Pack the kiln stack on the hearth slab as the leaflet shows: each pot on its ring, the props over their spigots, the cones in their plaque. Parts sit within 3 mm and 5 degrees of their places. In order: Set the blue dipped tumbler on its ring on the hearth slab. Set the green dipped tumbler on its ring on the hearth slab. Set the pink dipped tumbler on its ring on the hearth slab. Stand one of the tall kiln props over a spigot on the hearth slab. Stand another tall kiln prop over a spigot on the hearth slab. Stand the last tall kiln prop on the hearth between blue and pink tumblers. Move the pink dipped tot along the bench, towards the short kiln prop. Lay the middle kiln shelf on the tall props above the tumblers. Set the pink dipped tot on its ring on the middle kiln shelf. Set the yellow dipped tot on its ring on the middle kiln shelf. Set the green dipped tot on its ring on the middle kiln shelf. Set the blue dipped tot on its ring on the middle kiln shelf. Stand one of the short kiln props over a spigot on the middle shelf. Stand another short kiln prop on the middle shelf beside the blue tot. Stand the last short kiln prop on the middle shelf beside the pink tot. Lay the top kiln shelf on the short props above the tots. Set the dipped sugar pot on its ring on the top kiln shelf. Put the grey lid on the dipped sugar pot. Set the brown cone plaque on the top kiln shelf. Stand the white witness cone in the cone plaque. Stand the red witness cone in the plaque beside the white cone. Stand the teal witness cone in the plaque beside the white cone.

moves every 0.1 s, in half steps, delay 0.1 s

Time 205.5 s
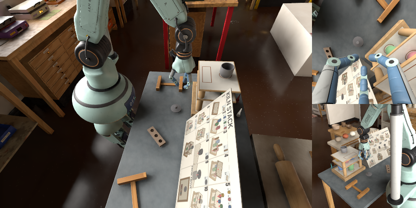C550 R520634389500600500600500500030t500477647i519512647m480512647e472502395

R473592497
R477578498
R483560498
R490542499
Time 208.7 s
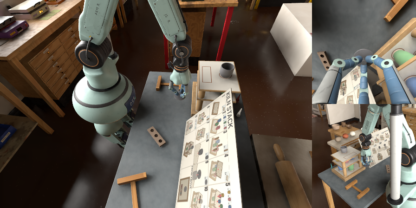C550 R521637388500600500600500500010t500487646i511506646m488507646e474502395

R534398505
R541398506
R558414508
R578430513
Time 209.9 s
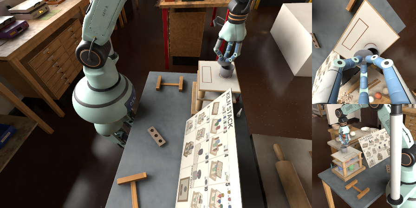C550 R570602396499600500600501500010t500487646i511506646m488507646e488512398

R524520503
R507518501
R500510500
hold
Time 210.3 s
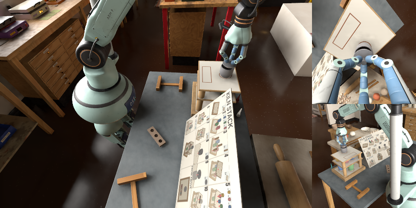C550 R573605397499600500600501500010t500487646i511506646m488507646e492515399

hold
Rm512495494
hold
hold
R499502501
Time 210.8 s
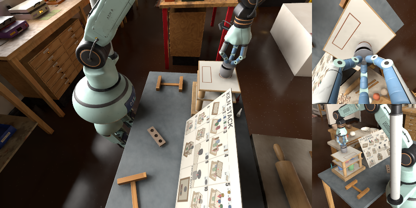C550 R574605397500600500600500500010t500487646i511506646m488507646e492515399

R495502506501500496500
R495502506
R497500503500500497500
R499502501
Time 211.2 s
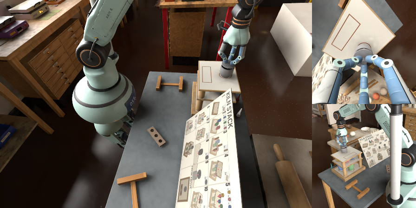C550 R573606398502600500600498500010t500487646i511506646m488507646e490514399

R501506501
R501510501
R500510500
R500510500
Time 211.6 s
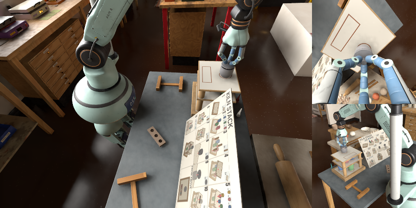C550 R573608398502600500600498500010t500487646i511506646m488507646e491514399

R500510500
R500508500
R500500500
hold
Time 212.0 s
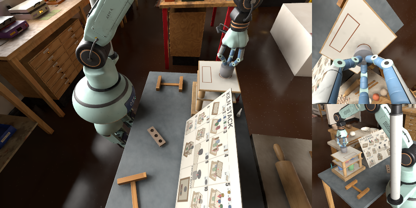C550 R573609398502600500600498500010t500487646i511506646m488507646e491514399

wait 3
Ri488495494m511494494
Rt500506497i491496495m509495495
Rt500502499i496498498m504498498
Rt500499500i501500500m499500500
Rt500497500i503501500m497502500
Rt500497500i503502500
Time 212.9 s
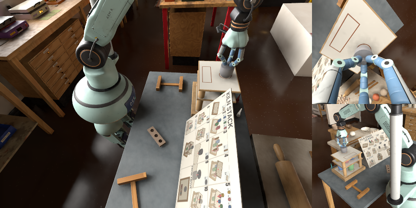C550 R573609398502600500600498500013t500486646i512507647m487507647e491514399

Ri502501500
R499498499t500496500i504503500m497502500
R499484499
R497466497t500495500i504503500m496502500
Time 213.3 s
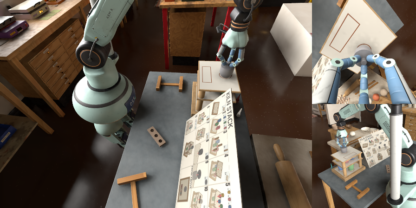C550 R573608398502600500600498500020t500482646i516509647m484509646e490514399

R483456489500496500500t500485500i513508500m487507500
R461460477500492500500t500476500i521512500m479512500
R439486465500488500500
R424516456500484503500
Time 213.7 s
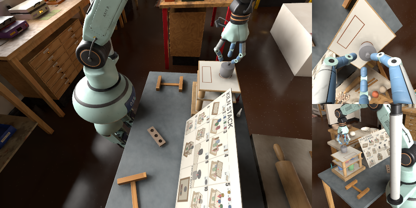C550 R567600394503600500600497504057t500462647i531518647m469518647e482507397

R419536452500484503500t500497500
R418544450499484501500
R419544454499484501500
R419544454499484501500
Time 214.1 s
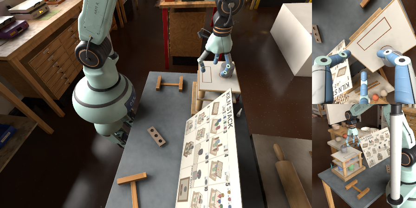C550 R549608384502600500599498517072t500456646i538522647m462522646e473502394

R422546454499484501500
R422550454500484503500
R424552456500486503500
R427556458499486501500
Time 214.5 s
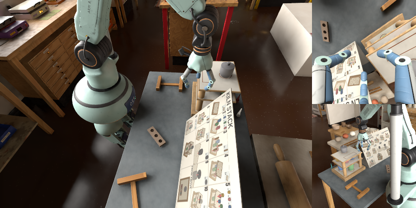C550 R532619374501600501596499529072t500456646i538522647m462522646e468500391

R427560458499486501500
R427564458499486501500
R431564460499486501500
R431564460499486501500
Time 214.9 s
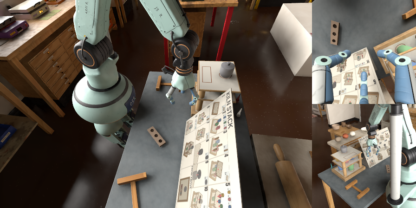C550 R516633364500600501592499539072t500456646i538522647m462522646e468501385

R429564458499486501500
R431564460499486501500
R431564460499486501500
R432564461497486500500
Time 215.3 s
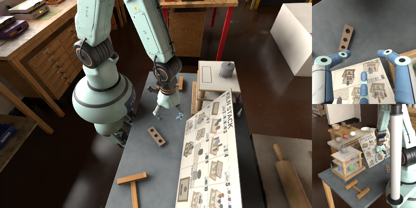C550 R501647355500600501587500549072t500456646i538522647m462522646e473506374

R442556468499490499500
R455546475500492500500
R471536484499494501500
R487526493
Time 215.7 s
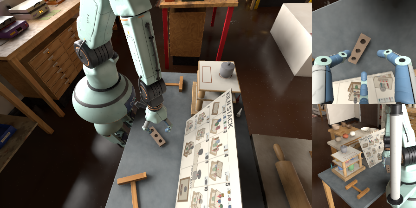C550 R489659348500600501583500555072t500456646i538522647m462522646e476512364

R496518499
R499510501
R499504501
hold
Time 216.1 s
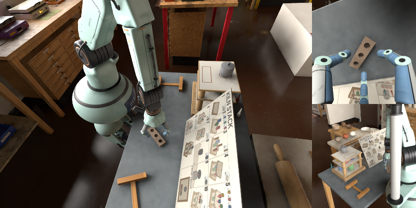C550 R488662348500600500583500556072t500456646i538522647m462522646e477514362

hold
R503514497
R504528496
R503532494
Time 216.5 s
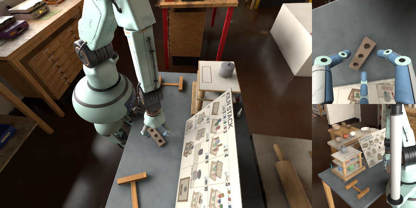C550 R489665347500600500583500556072t500456646i538522647m462522646e479517360

R501530496t500505500i496498500m504498500
R501522499
R500514500t500505500i496498500m504498500
R500508500t500505500i496497500m504498500
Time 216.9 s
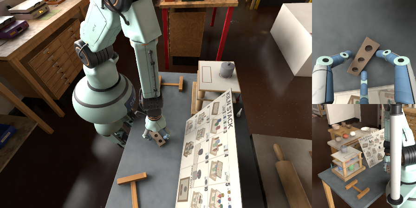C550 R489670347499600500583501556064t500461646i535520647m465520646e483522357

Rt500505500i496497500m504498500
Rt500505500i496497500m504498500
Rt500505500i495498500m504497500
Rt500505500i495498500m504497500
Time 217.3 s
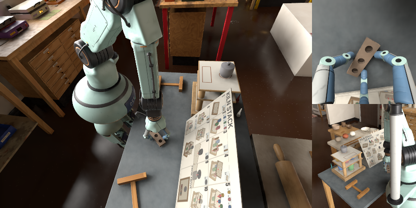C550 R489671347499600500583500556053t500467646i530517647m469518646e483522357

Rt500505500i495498500m504497500
Rt500499500i496497500m504497500
Rt500499500i500499500m504497500
Rt500503499i498498499m502499499
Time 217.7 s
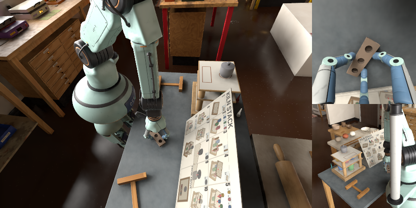C550 R489670347499600500583500556047t500467647i526516647m473516647e483522357

Rt500508498i495496498m504497498
Rt500511497i490494496m509494496
R500498500i489493496m510493496
R500492500t500510497
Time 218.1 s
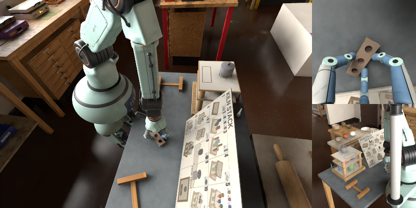C550 R489670347500600500583500556039t500470647i521515645m478515645e483522357

R501486501t500511496i496493498m504494498
R503480503t500511497i499493499m501494499
R509472508500502500500m501493499
R516464512501504501500
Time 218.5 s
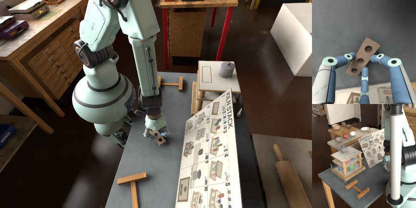C550 R490666348501600500583499555037t500469647i519515645m480515645e480518360

R525456520500508503500i496494497m504495498
R535448527499512501500
R546440538500516500500
R555436544501520499500
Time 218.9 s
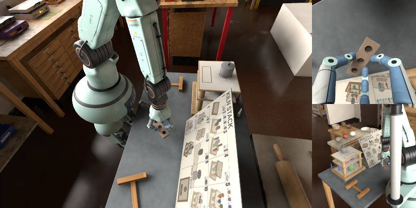C550 R497655354500600500588501548036t500470647i519515644m480515644e477510372

R560434548500520500500
R560436548501520501500
R560436548503520500500
R560434548501520499500
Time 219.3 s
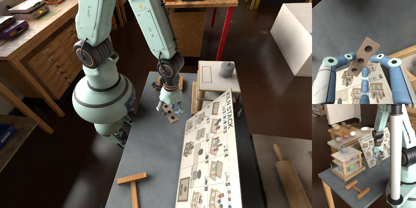C550 R510640364499600500594501534036t500470647i519515644m480515644e471503384

R561434549501520499500
R560436548501520499500
R561436546501520499500
R562438548503520500500
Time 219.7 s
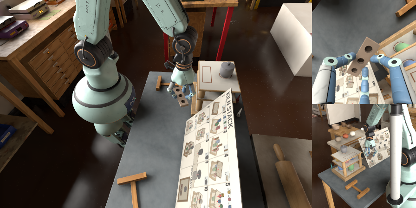C550 R523625375500600499598500520036t500470647i519515644m480515644e466499392

R565448553501522501500
R571460559500524500500
R575476560501524499500
R578486560501526499500
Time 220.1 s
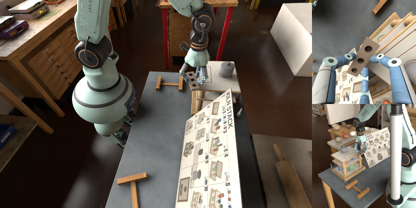C550 R538616387500600499600500502036t500470647i519515644m480515644e470501396

R574494559501526499500
R565500553501522499500
R549512541501516499500
R535522527501510499500
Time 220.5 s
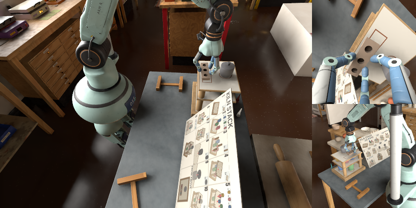C550 R553616399499600500599501485036t500470647i519515644m480515644e480506399

R517522514501506499500
R503516503
R499510499
hold
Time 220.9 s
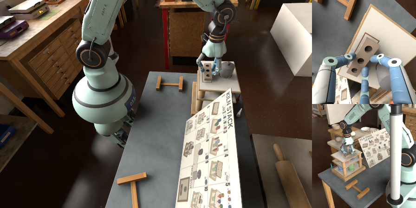C550 R555620401500600500598500482036t500470647i519515644m480515644e483508400

R500500500
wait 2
R499500501500500503500
R499502504499500504500
R497506506499500504500
